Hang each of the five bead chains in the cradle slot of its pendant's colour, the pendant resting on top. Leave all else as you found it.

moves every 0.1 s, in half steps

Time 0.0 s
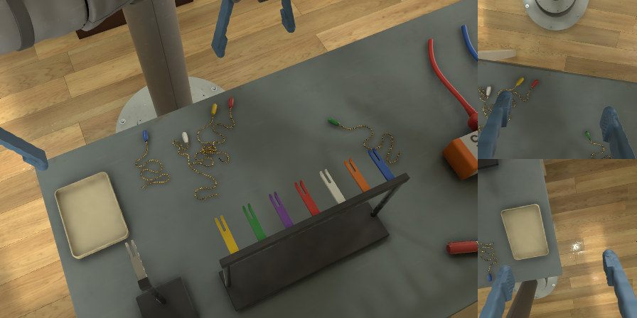C563 R413638315500600500409500458124e463597377 L507645388500600500591500542124e552572458

L500500500500500500460
R493490495500502500500 L493512495500506500460
R480476484500504500500 L482530489500516500460
R461450467500508500500 L463560478500534500460
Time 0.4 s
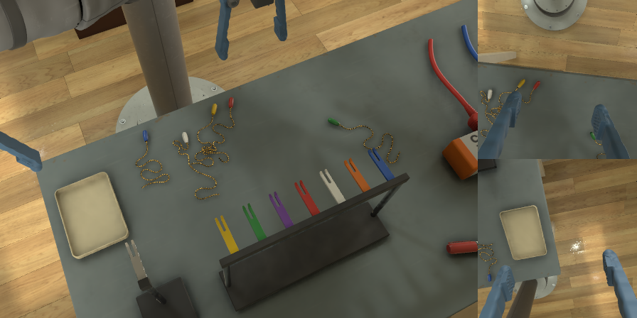C563 R411636313500600500409500460124e462596376 L505648387500600500593500537087e551573457

R444426450500512500500 L445588466500550500460
R431410442500516500500 L432606456500560500460
R428404437500516500500 L426614455500564500460
R436416447498514500500 L436598461498556500460
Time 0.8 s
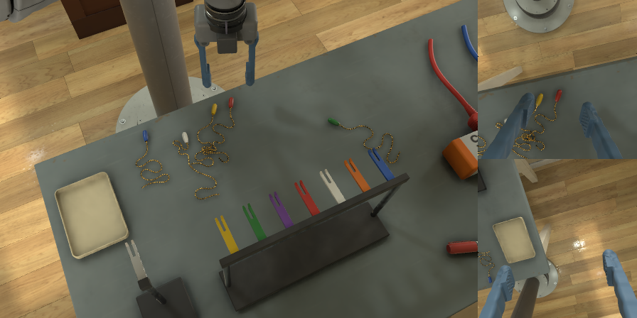C563 R399620302500600501405500468124e450584366 L494667379500600501600500501052e542582447

R450436459498510500500 L450576471498544500462e446522462
R469462477498506500500 L471546481498528500500e460490475
R486482487 L488522490e476480488
hold
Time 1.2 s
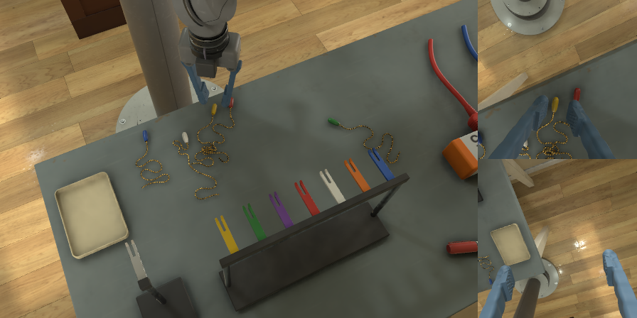C563 R394614298500600500404500472124e441577361 L489675376501600500599500485028e534584441

hold
hold
hold
hold
L500500500500466500500
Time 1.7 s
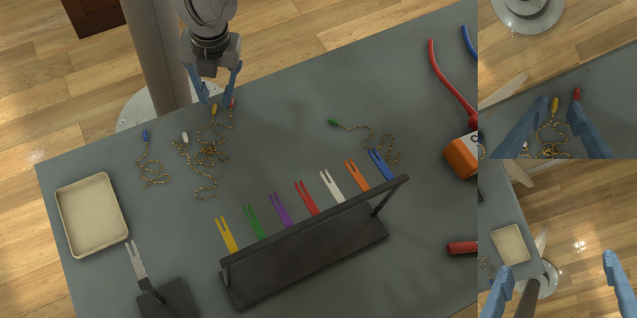C563 R394614298500600500404500472124e441577361 L489675376500600500599500486028e534583441

L500500500500430500500
L500500498500406500500
L500500498500400500500
L500500500500400500500
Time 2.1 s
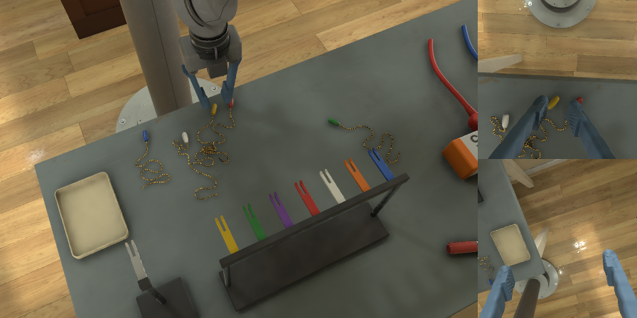C563 R394614298500600500404500471124e441577361 L489675376500600500592500540028e534584441

L500500500500400500500
L500500500500400500500
L500500500500400500500
L500500500500400500500
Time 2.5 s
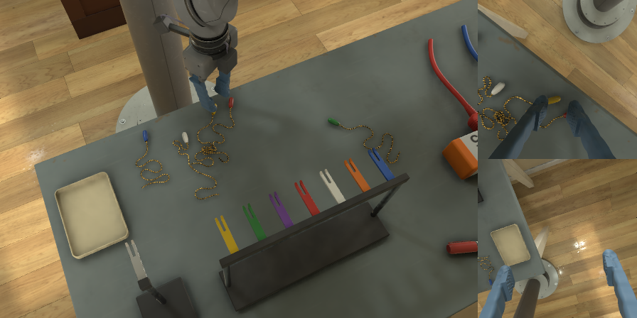C563 R394614298500600500404500471124e441577361 L489675376500600500551500586028e534586441

L500500500500400500500e508518503
L500500498498400500500e508520503
L500500500500400500500e506520503
L500500500500400500500
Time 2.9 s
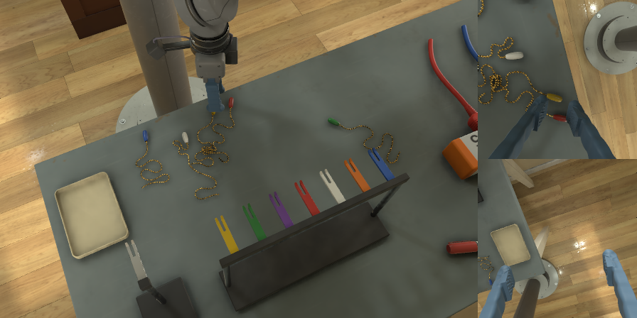C563 R394614298500600500404500471124e441577361 L489675376500600500491500600028e535589442

L500500500500400500500
L500500500500400500500
L500500498500400500500
L500500498500400500500
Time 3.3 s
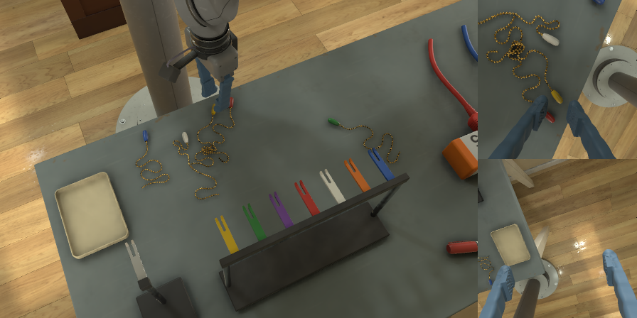C563 R394614298500600500404500471124e441577361 L489675375500600500435500576028e536592442

L500500498500400500500
L500500500500400500500
L500500500500406500500e504524503
L500500500500434498500
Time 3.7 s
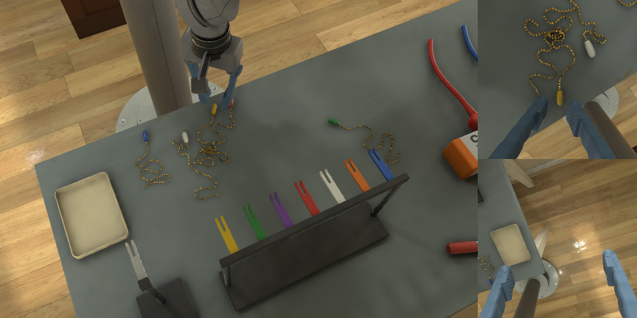C563 R394614298500600500404500471124e441577361 L489675375500600500404499526028e537595442

hold
hold
L500500500500498500500
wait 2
L500502500500500500492
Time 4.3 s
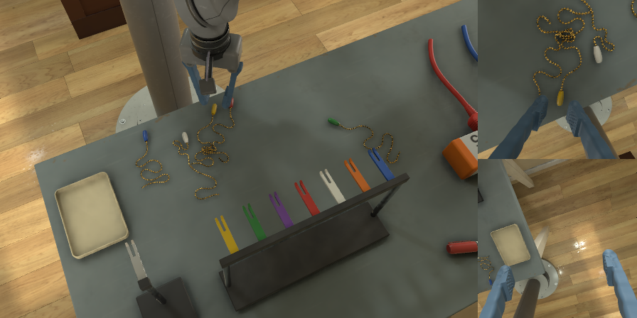C563 R394614298500600500404500471124e441577361 L489675375500600500402500518028e536596442

L500506502500498500500
L500510502500496500500
L500512502
L500514500
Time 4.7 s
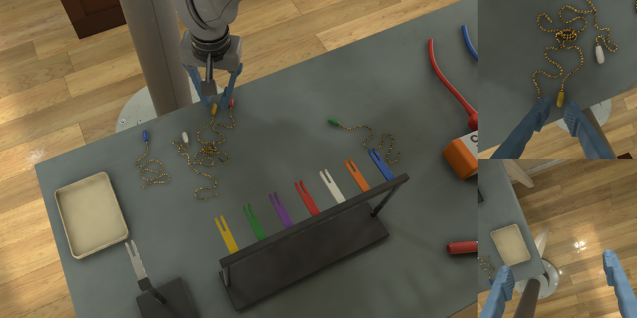C563 R394614298500600500404500471124e441577361 L489676375500600500401500516020e536597443

L500514500
L500514500
L500514500
L500514500
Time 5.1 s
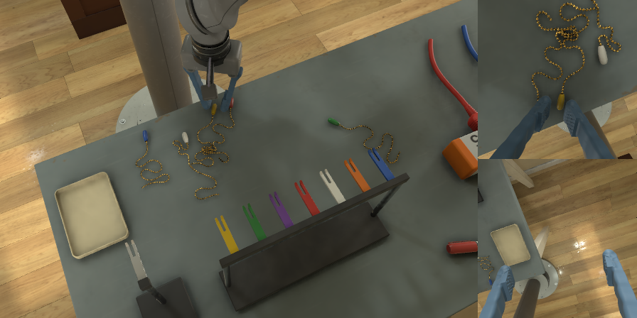C563 R394614298500600500404500471124e441577361 L489679376500600500401500516020e536599442

L500514500
L500512500
L500512500
L500514500
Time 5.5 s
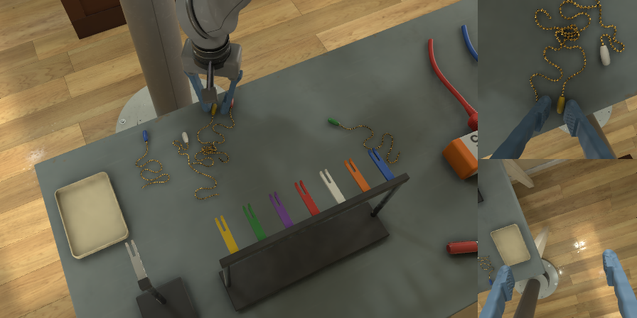C563 R394614298500600500404500471124e441577361 L489681375500600500401500516019e536600442

L500514500
L502500500
hold
hold
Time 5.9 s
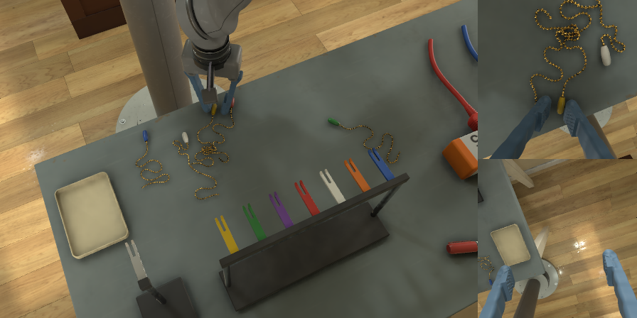C563 R394614298500600500404500471124e441577361 L489681376500600500401500516020e536600442

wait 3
L500502500
L500506500
hold
L500504500500500500489
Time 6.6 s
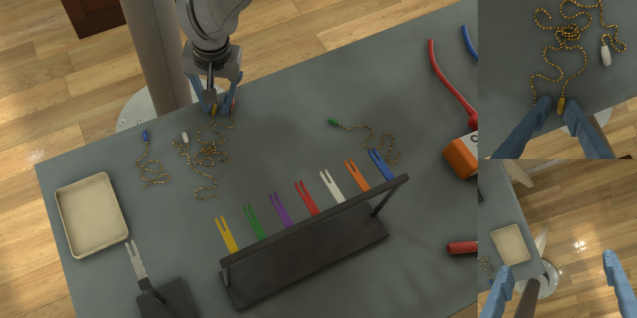C563 R394614298500600500404500471124e441577361 L489682376500600500401500516020e536600442

hold
hold
hold
hold
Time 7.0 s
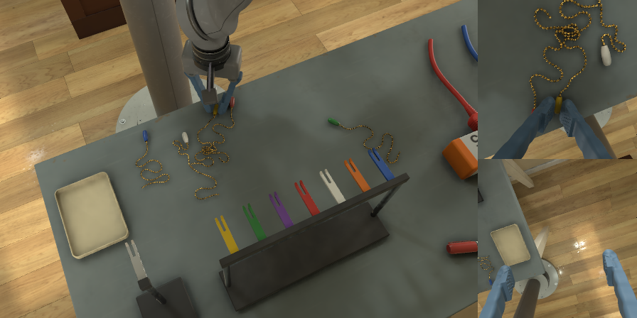C563 R394614298500600500404500471124e441577361 L489682376500600500401500516008e536600442

hold
L500478498
L499456494498498500500
L499440484493486503500
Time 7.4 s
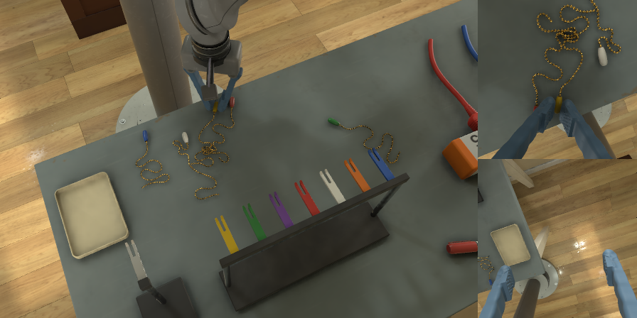C563 R394614298500600500404500471124e441577361 L489677375500600499401500515008e536598442

L498440473489474506500
L498444463485464508500
L495446457482462509500
L496446455480460511500
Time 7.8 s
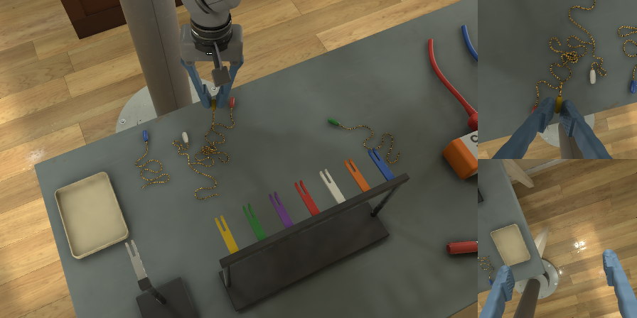C563 R394614298500600500404500471124e441577361 L488667368496599490400496494008e538595443

L497446455480460511500
L497446457482458513500
L497444459481460515500
L498442463483460517500
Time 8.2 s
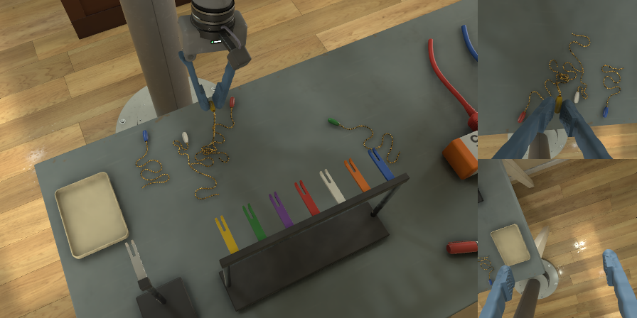C563 R394614298500600500404500471124e441577361 L488657361493597477406486470008e540594445

L499440467483460517500
L499440469483460517500
L499438471483462519500
L498438475482462521500
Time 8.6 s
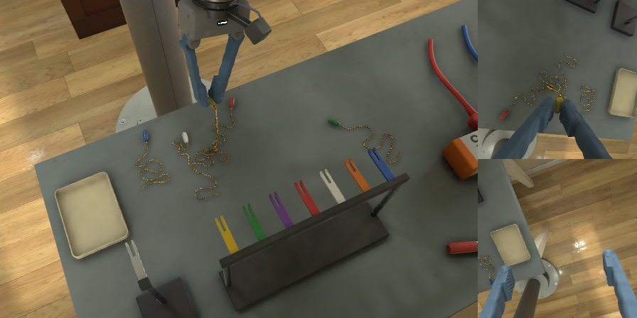C563 R394614298500600500404500471124e441577361 L488646355489593464418471451008e542594446

L500436478484462522500e514512511
L499434480486464524500e514512511
L499434482486464524500
L501432484485464526500
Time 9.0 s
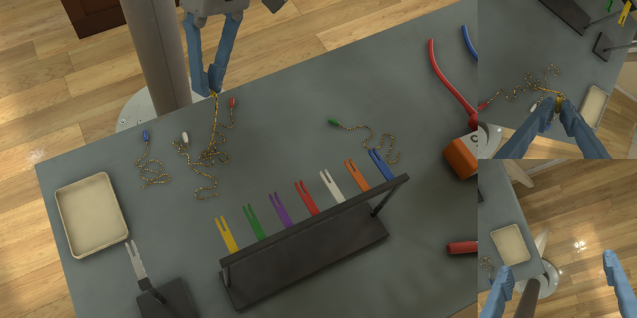C563 R394614298500600500404500471124e441577361 L488634352486587453436456437008e545596448

L501432484485464526500
L501432484485466528500
L501432484485466530500
L498432486487468530500
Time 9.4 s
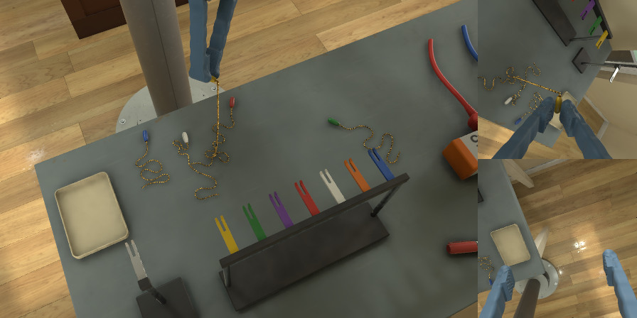C563 R394614298500600500404500471124e441577361 L488622349483579442460440430008e547597450

L500432486487468530500
L500436486489472531500
L500444488489476527500
L501464492493484517500
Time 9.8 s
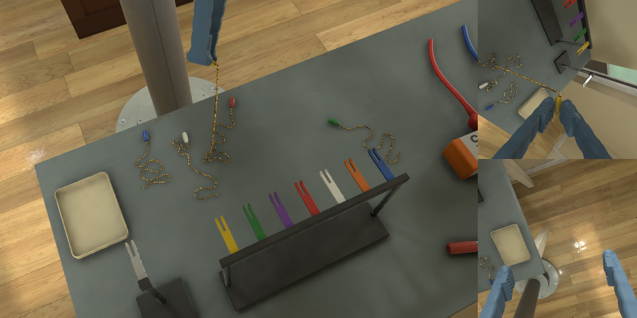C563 R394614298500600500404500471124e441577361 L488611347480572433484430430008e547598451

hold
hold
hold
hold
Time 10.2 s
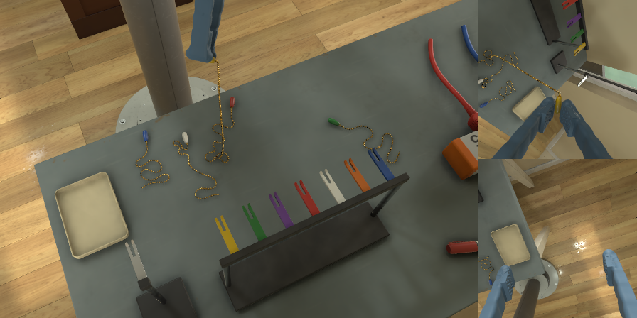C563 R394614298500600500404500471124e441577361 L488610346480571432486430430008e547599451

hold
hold
hold
hold
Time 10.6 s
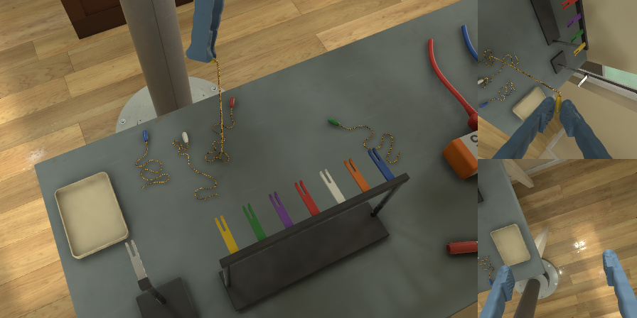C563 R394614298500600500404500471124e441577361 L488610346480571432486429430008e547599451

hold
hold
hold
hold
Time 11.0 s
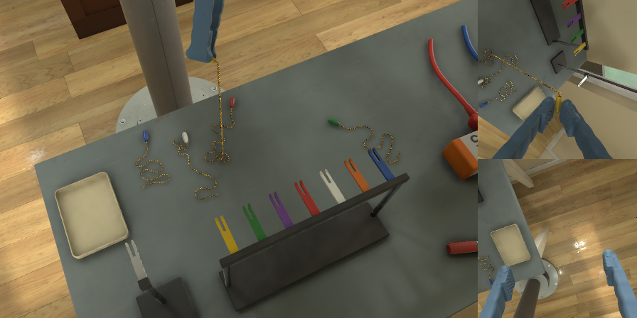C563 R394614298500600500404500471124e441577361 L488610346480571432486429430008e547599451

hold
hold
hold
hold
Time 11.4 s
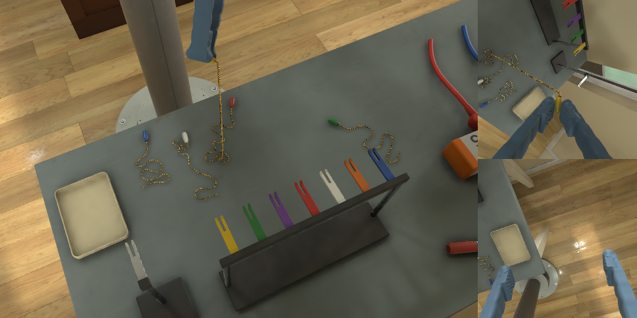C563 R394614298500600500404500471124e441577361 L488610346480571432486430430008e547599451

hold
hold
hold
hold
hold
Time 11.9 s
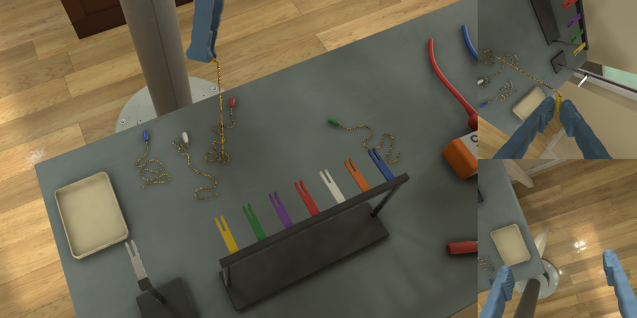C563 R394614298500600500404500471124e441577361 L488610346480571432486429430008e547599451

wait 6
L501498496499498504500
L500494476496490513500
L502488452491480527500
L502482415486466546500
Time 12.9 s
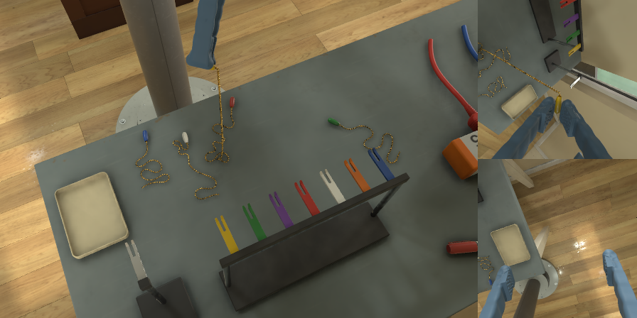C563 R394614298500600500404500471124e441577361 L488608341478566428499427432008e546601450

L505474387481456566500e450560473
L505474373478452580500e440566472
L507480373477452587500e437564475
L507502390478458592500e440578486
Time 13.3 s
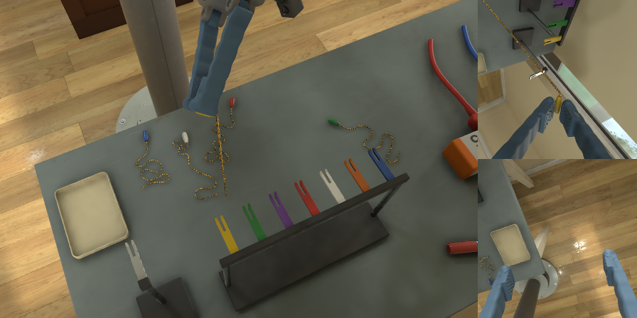C563 R394614298500600500404500471124e441577361 L489605319473545415551432448008e536612445

L505528410478464594500e431604498
L504562438477470598500
L502590462479476598500
L503610480482482594500
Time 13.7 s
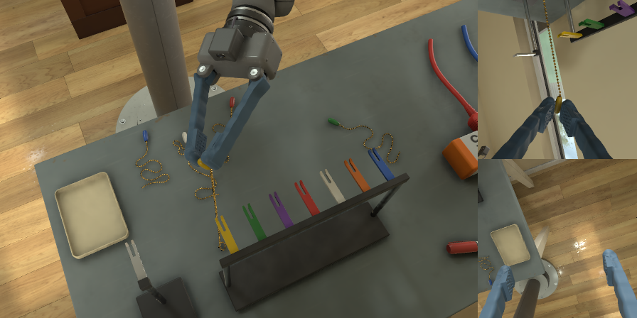C563 R394614298500600500404500471124e441577361 L490616308470517406589470466008e522632446

L506610491483488586500e417616545
L507594497488492561500e445576535
L506570499492494533500e474542524
L502538500
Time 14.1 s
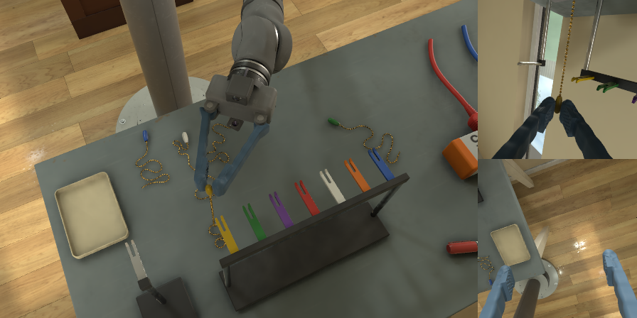C563 R394614298500600500404500471124e441577361 L491631308471501404596500471008e511648452

hold
hold
hold
hold
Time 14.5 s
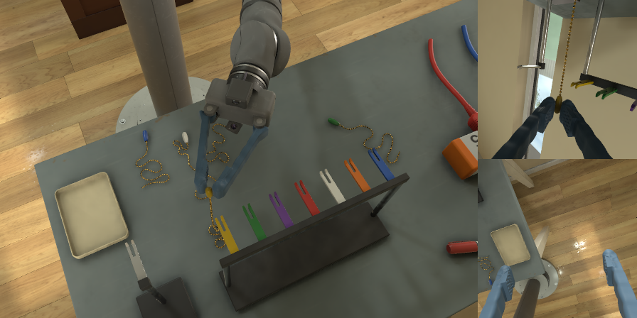C563 R394614298500600500404500471124e441577361 L490632308471500404596500471008e511649452

hold
L500500500
hold
hold
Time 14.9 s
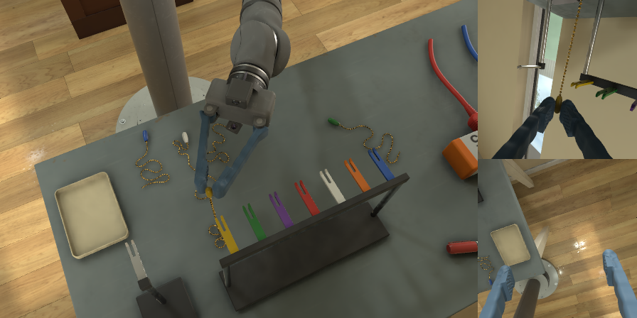C563 R394614298500600500404500471124e441577361 L490632308471500404596500471008e511649452

hold
hold
hold
hold
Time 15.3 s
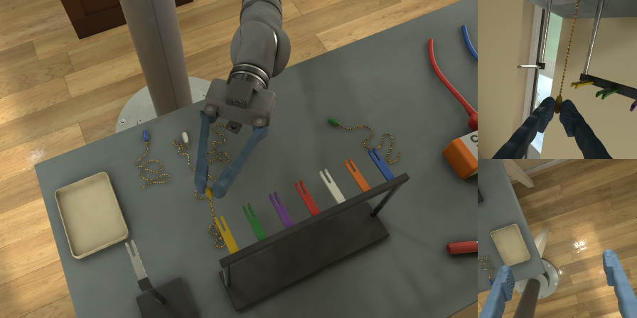C563 R394614298500600500404500471124e441577361 L490632308471500404596500471008e511649452

hold
hold
L504504487
L511506473500502500500
L516506464
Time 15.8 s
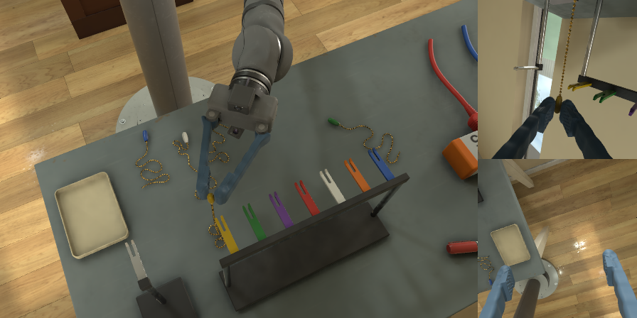C563 R394614298500600500404500471124e441577361 L492633305471500404596500471008e511647451

L516504464500502500500
L516504466
L515506470
L512508476500500500500
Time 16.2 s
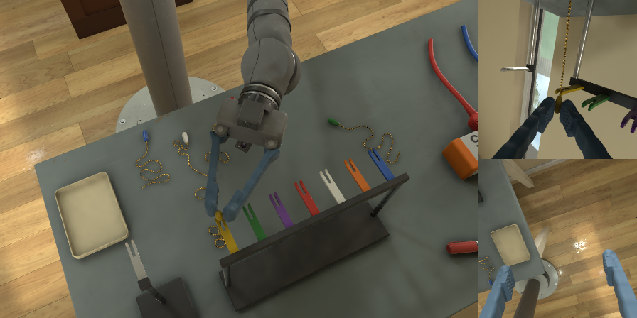C563 R394614298500600500404500471124e441577361 L494634299470500405595500470008e510640445

L507510483
hold
hold
hold
hold
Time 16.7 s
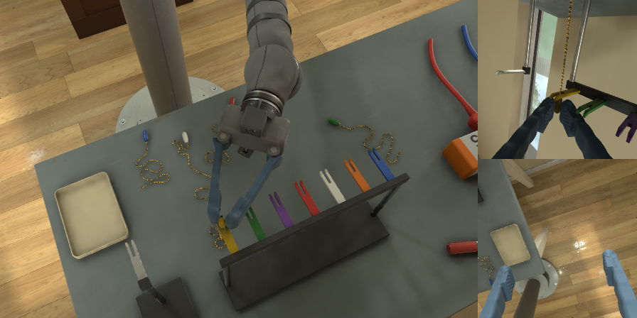C563 R394614298500600500404500471124e441577361 L495635298470500405595500470008e508637443

L500500498500500500511
hold
hold
hold
